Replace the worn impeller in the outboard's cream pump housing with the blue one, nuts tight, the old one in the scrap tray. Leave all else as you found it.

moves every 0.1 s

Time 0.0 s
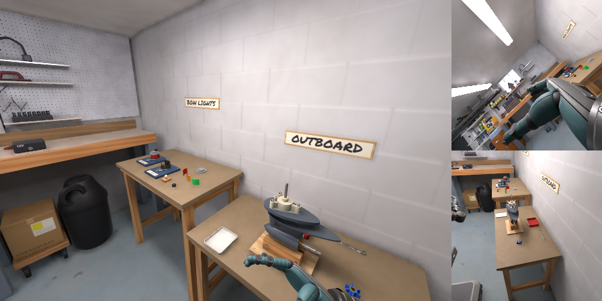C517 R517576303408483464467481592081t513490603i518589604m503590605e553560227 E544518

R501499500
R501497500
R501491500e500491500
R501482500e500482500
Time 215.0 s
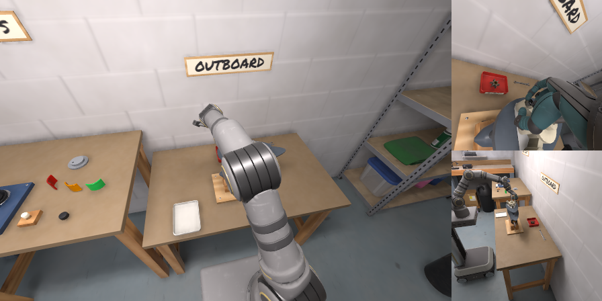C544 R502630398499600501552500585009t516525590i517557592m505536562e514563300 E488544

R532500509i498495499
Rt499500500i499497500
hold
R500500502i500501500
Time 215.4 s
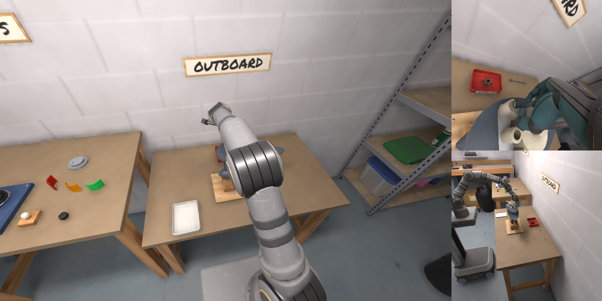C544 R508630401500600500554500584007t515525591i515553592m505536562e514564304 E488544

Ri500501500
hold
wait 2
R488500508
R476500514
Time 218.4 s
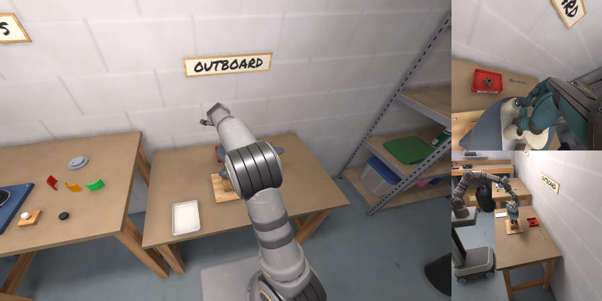C544 R506630402500600500554500584007t514525590i515554592m505536562e513565304 E488544

R471502507
R472501490t506501501i500501500
R487501478t510500501
R510501478t511500501
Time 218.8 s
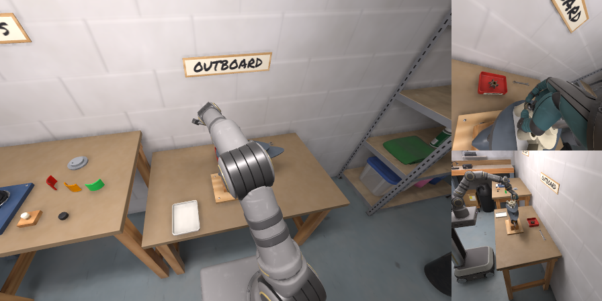C544 R499630400500600500554500584008t512525590i515554592m505536562e511565303 E488544

R528500494t503500500i500499500
R534500507t501500500
R533500509t499500500i498495499
hold
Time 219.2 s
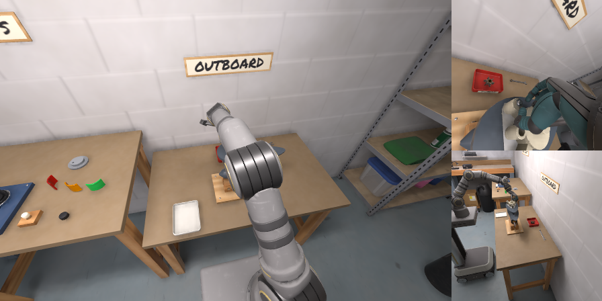C544 R508630401500600500554500584007t515525590i515554592m505536562e514564303 E488544

Ri499500500
R499500502i500501500
hold
hold
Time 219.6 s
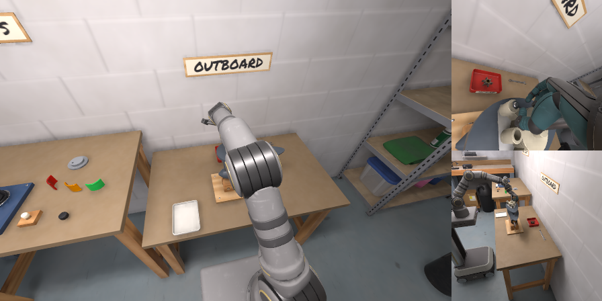C544 R508630401500600500554500584007t515525591i515554592m505536562e514564304 E488544

hold
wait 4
R497499498t499497500i499503500
R494499496500499500500
R490499496500497500500t500498500
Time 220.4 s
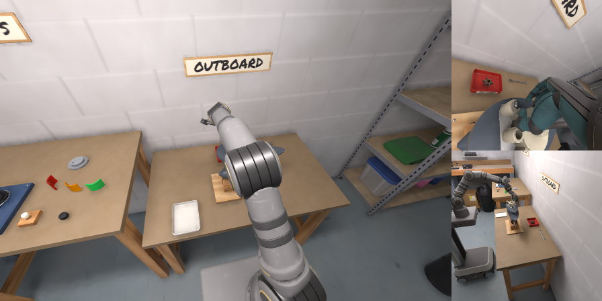C544 R507630401500600500554500584010t514523590i514556592m505536562e514564303 E488544

R489499498500496500500t500499500
R489500501500495500500
R492500502500494500500
R495501502
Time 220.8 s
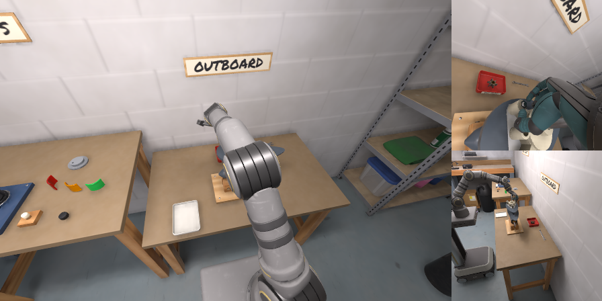C544 R503630401500600500549500587011t514523590i514557592m505536562e513564303 E488544

R499500501
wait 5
R501500500
hold
hold
Rt501505500i501495500
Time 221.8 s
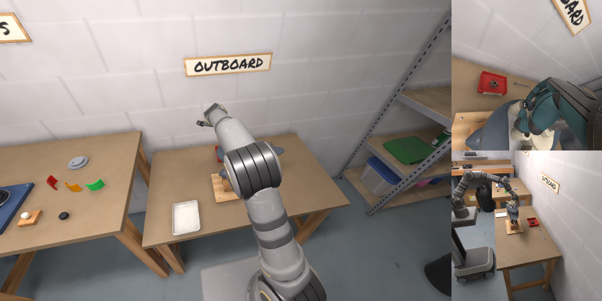C544 R503630401500600500548500588011t514523590i514557592m505536562e513564303 E488544

R501500500500499500500
Rt500504500
R501500500500501500500t500502500i500495500
R501500500500507500500i500495500
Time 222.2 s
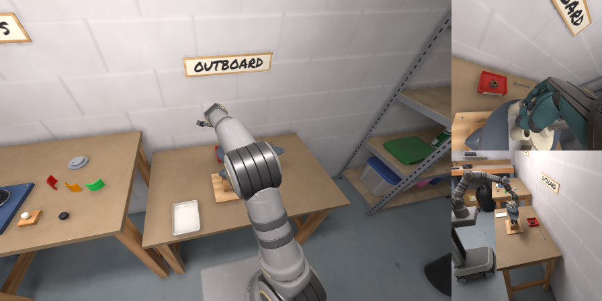C544 R503630401500600500548500588004t515527591i515551592m505536562e513564303 E488544

R501500500500514500500t500501500i500499500
R500500500500519500500t500502500e492509507
R500500499500521500500t501507496i502490495m500500499
R500500500500521500500t502516490i504481488m500500497
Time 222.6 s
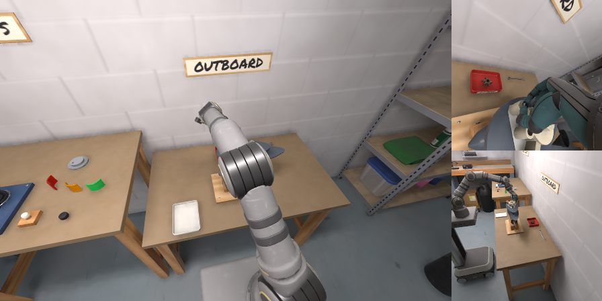C544 R503630401500600500566500575002t515528590i515550592m505536562e511567305 E488544

R501500500500521500500t504522484i506476481
R500500499500521500500m500500497
R500500499500521500500t505524483i506475480m500500497
R500500499500521500500
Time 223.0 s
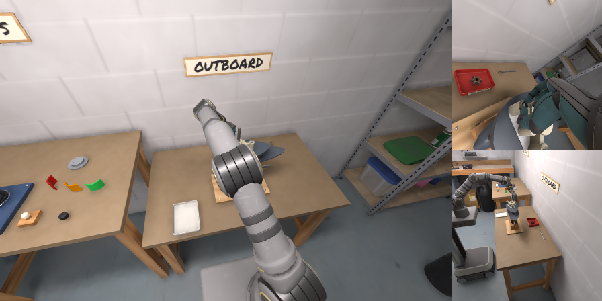C544 R503630401500600500582500557002t513528591i515550592m505537558e507572309 E488544

R500500499500521500500m500500497
R500500500500521500500
R500501500500520500500
R500501500500514500500t507524482i506475479m500500498
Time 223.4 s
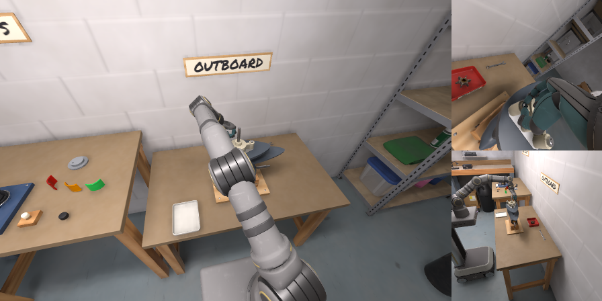C544 R503630401500600500594500535002t511528591i515550593m505537555e505579314 E488544

R500501500500508500500
hold
R500501500t508524481m500501499
hold
Rt506520487i504480485
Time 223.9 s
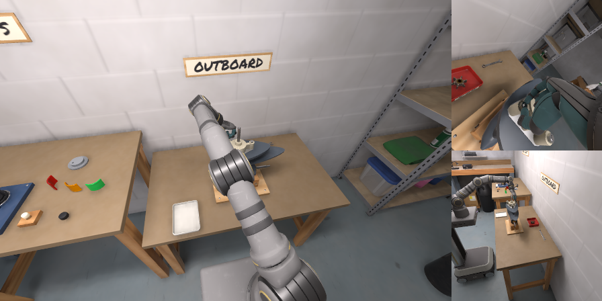C544 R503630401500600500595500531003t512528591i515550593m505537553e505582316 E488544

Rt502508496i501492496
Rt500499500i500501500m500499501
R500501500t500498500
Rt500497500i500502500
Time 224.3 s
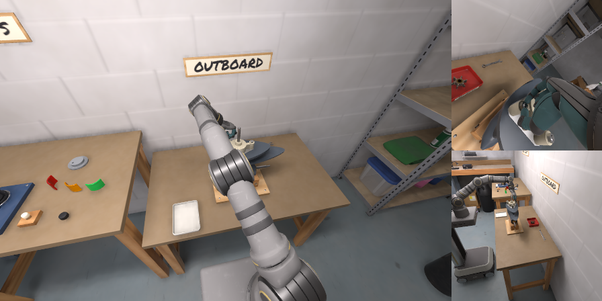C544 R503630401500600500595500531004t511527591i515551593m505537554e505582316 E488544

Rt500497500i500503500
Rt500494500i499506500m500500501
Rt501493501i499510499m500500504
Rt502495500m500500505
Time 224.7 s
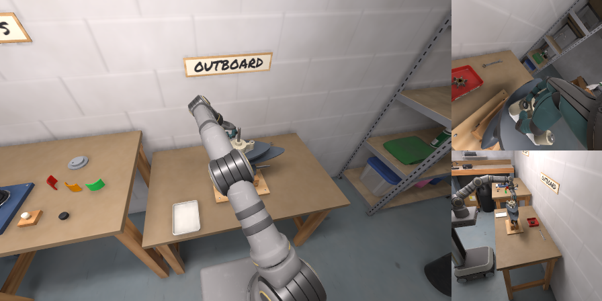C544 R503630401500600500595500531014t512521591i514558592m505536556e505582316 E488544

Ri499503499m500500505
R501499500m500500504
R501497500i500498500m500500503
R501494500t501500500
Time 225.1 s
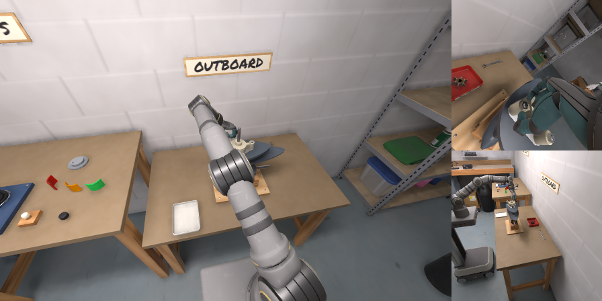C544 R503630401500600500595500531016t513519591i514559592m505536561e505582316 E488544

R501489500
R501485500500499500500m500500501
R501480499500496500500
R502475497500492500500
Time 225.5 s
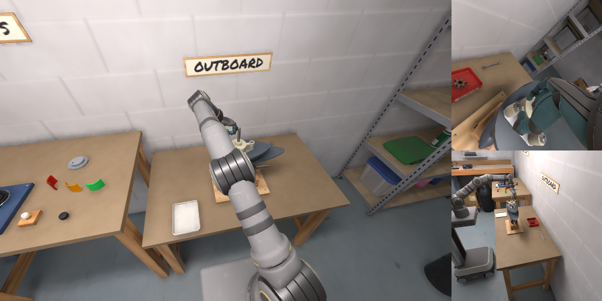C544 R503624400500600500594500534015t514520591i514559592m505536562e506581315 E488544

R503470494500487500500
R504465492500483500500
R504462491500480500500
R505462490500479500500
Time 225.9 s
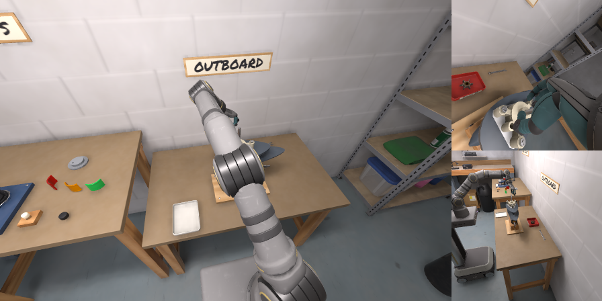C544 R504612398500600500585500552015t514520591i514559592m505536562e508571309 E488544

R509465490500479500500
R515468489499478500500
R527474488499478500500
R536480487500478500500
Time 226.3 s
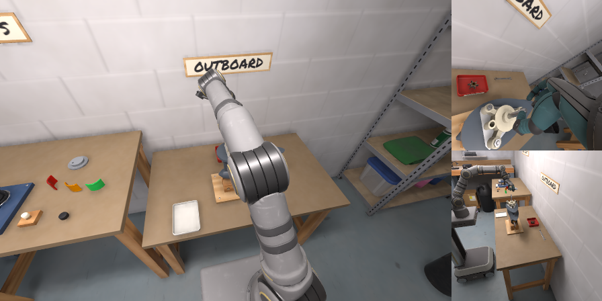C544 R510602394500600500569500573015t514520591i514559592m505536562e515561299 E488544

R543485486500479500500
R544488486500480500500
R537490489500484500500
R527493492500488500500
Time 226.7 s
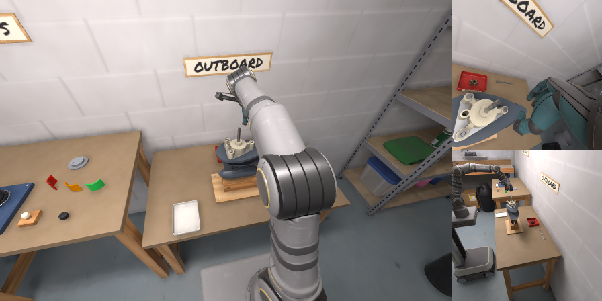C544 R524598390500600500551500586015t514520591i514559592m505536562e525554289 E488544

R515496496500493500500
hold
hold
hold
hold
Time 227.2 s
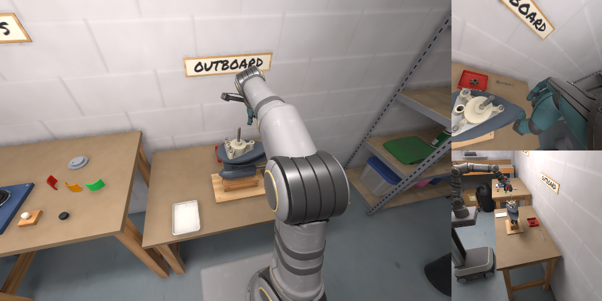C544 R526597389500600500547500588015t514520591i514559592m505536562e528553287 E488544

B506498500
B516493500
B528488499
B538484499
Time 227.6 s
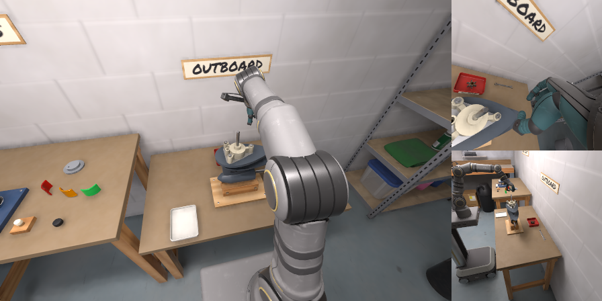C544 R526597389500600500547500588015t514520591i514559592m505536562e527553285 E488544

B547481499
B554478499
B559476498
B561475498
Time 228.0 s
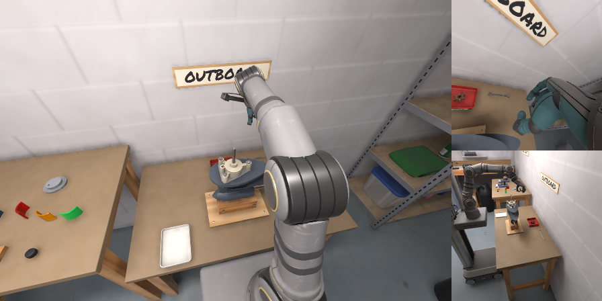C544 R526597389500600500547500588015t514520591i514559592m505536562e527553283 E488544

B561475498
B558476499
B553478499
B546481499
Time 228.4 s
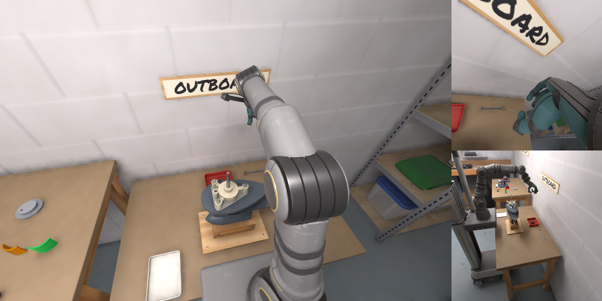C544 R526597389500600500547500588015t514520591i514559592m505536562e527553283 E488544

B538484499
B528489499
B516493499
hold
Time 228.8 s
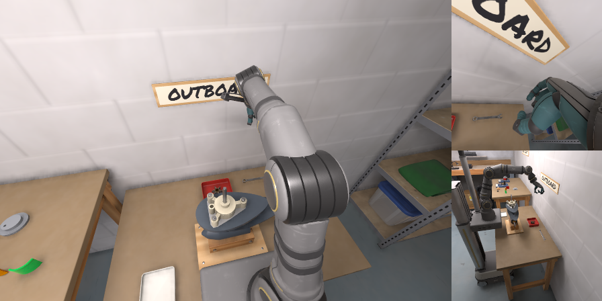C544 R526598388500600500547500588015t514520591i514559592m505536562e527553285 E488544

hold
hold
hold
hold
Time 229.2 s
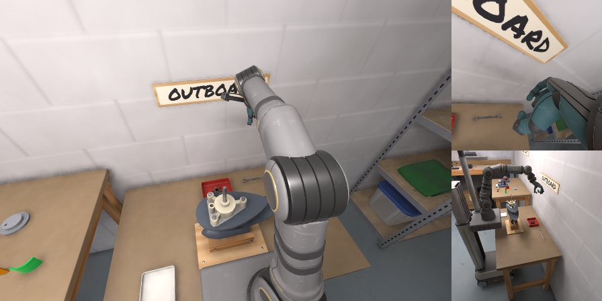C544 R526597389500600500547500588015t514520591i514559592m505536562e528553287 E488544

hold
R503506499500497500500
R507513498500494500500
R514526495500488500500
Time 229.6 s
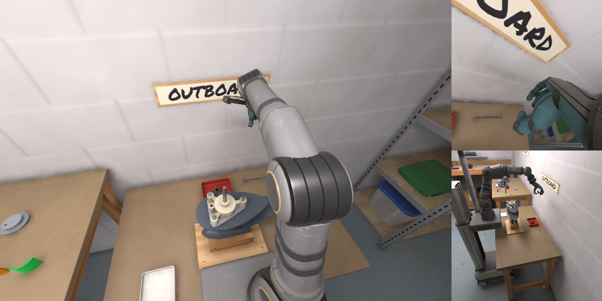C544 R527600388500600500543500590015t514520591i514559592m505536562e528552286 E488544

R519536493500484500500
R522543491500480500500
R523546492500479501500
R521548494500481501500
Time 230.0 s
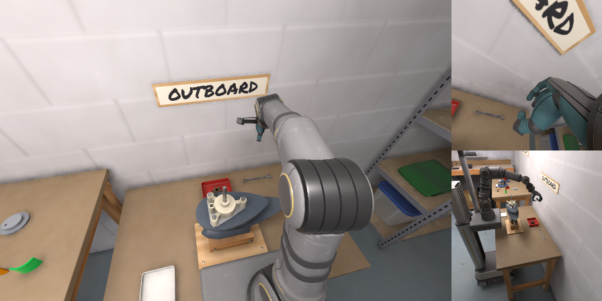C544 R535615386500600500521500598015t514520591i514559592m505536562e532551283 E488544

R519550499500483500500
R515551505500487500500
R511553511500489500500
R508554515500492500500
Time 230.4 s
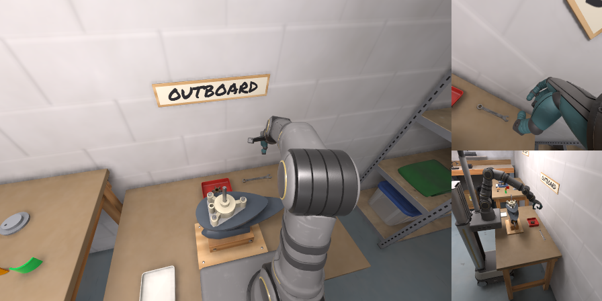C544 R539633387500600500505500600015t514520591i514559592m505536562e532553289 E488544

R507555517500493500500
R506555517500493500500
R506555517500493500500
R506555517501493500500
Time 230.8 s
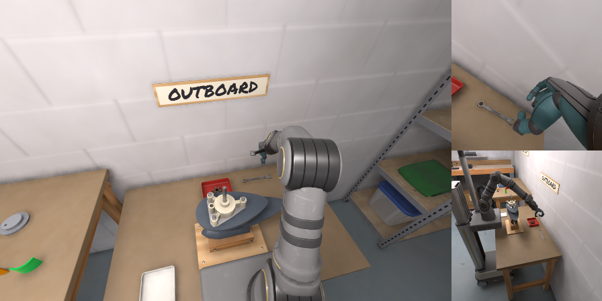C544 R541652393500600499496501600015t514520591i514559592m505536562e536559302 E488544

R506555517501493500500
R506554517501493500500
R506554517500493500500
R506554517500493500500
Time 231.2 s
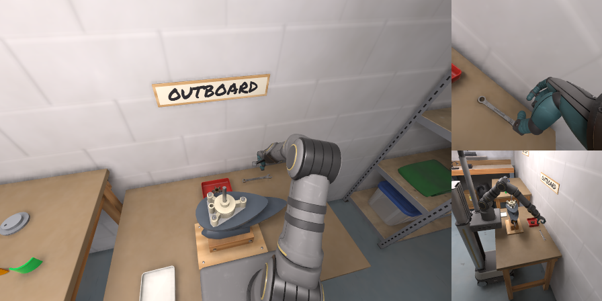C544 R544674400500600499487501599015t514520591i514559592m505536562e548574317 E488544

R506554517500493500500
R505554517501493500500
R505551516501493500500
R504541513501495500500
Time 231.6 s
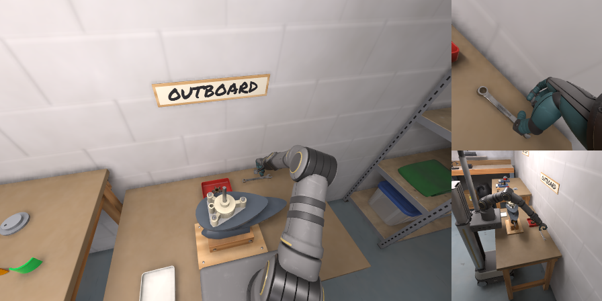C544 R545690405500600500480501598015t514520591i514559592m505536562e555586323 E488544

R503529509501496500500
R502516505
hold
hold
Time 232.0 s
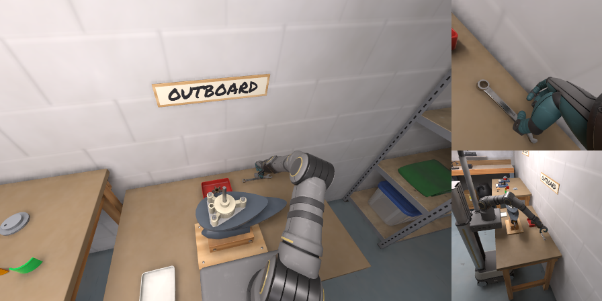C544 R546696407500600500477500597015t514520591i514559592m505536562e557594326 E488544

R500500500
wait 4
R499499500
hold
hold
hold
R501503499
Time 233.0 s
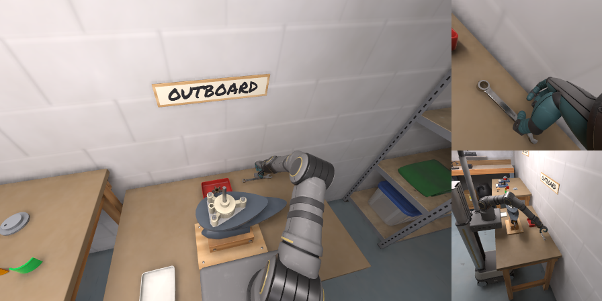C544 R546696407500600500477500597015t514520591i514559592m505536562e557594326 E488544

R501507498499500501500
R502512497499501501500
R503517497
R503519497500501500500
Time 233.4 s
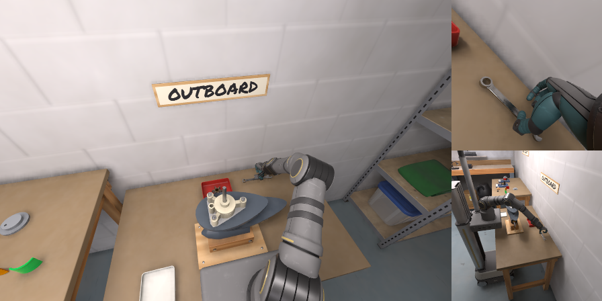C544 R546700406500600499478500598015t514520591i514559592m505536562e558597326 E488544

R502518498500501500500
R501515499
R500512500
R500508500
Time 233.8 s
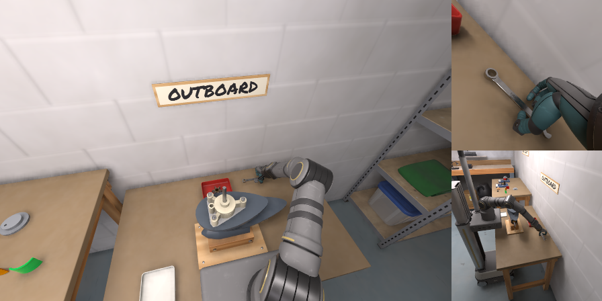C544 R547705405500600499479501598015t514520591i514559592m505536562e560602327 E488544

R500505500
hold
hold
Rt500503500i500498501
Rt500505500i500495501
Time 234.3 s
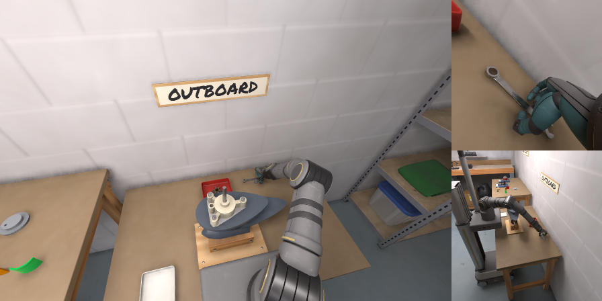C544 R547706406499600500479500598015t514520591i514558591m505536562e560603327 E488544

hold
Ri501495500
Ri501495500
Rt501502499i501495500
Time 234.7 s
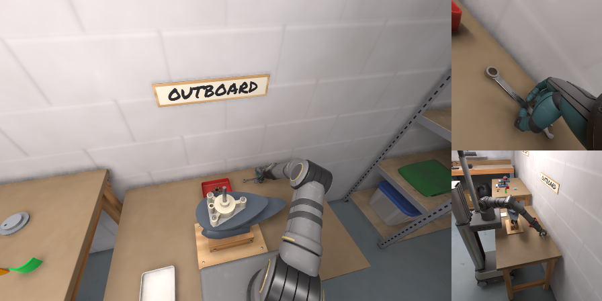C544 R547706406499600500479500598007t514525591i515553591m505536562e560603327 E488544

Ri500496501
Rt500503500i500496501
Rt500499500i500501500
Rt500501499i500499499m500500499
Rt500503498i500497498m500500497
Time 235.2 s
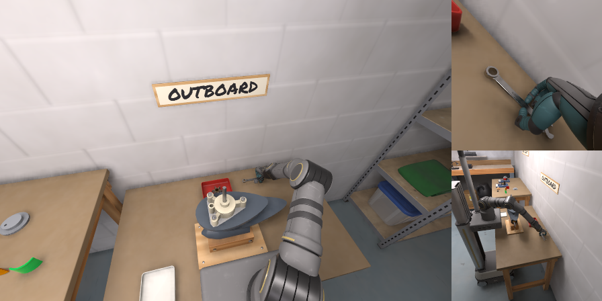C544 R547706405499600500479500598005t515526590i515550591m505536562e560603327 E488544

hold
Rt501503499i501496499m500500497
Rt501503499m500500497
hold
R500500500t500504499i500496499m500500497
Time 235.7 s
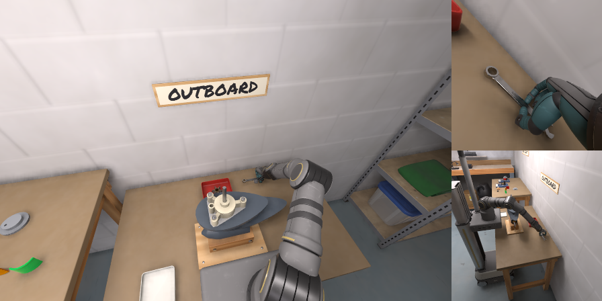C544 R547706405500600500479500598003t515527589i516548591m506536558e560603327 E488544

R500498500
R500496500
R500493500m500500498
R500490500
